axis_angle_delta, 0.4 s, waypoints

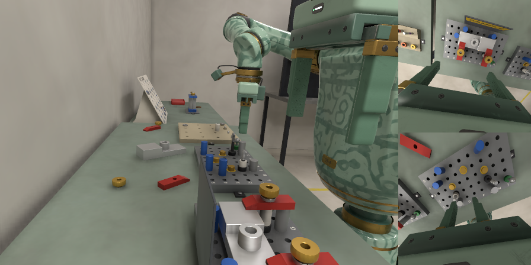R 390 -44 118, 0 0 -100, -24 -97 0, 36. L 420 344 224, -1 -1 -100, 0 -100 1, 110. Base. Camera 582 597 269, -11 -96 -25, -99 10 6

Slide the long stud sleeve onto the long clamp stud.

right position: -0.3 -16.6 -1.5; rotation: 0.01 0.10 0.99 5.2
left position: 0.0 -0.1 0.0; rotation: 1.00 -0.05 0.03 0.1
base: 0.0 0.0 0.0
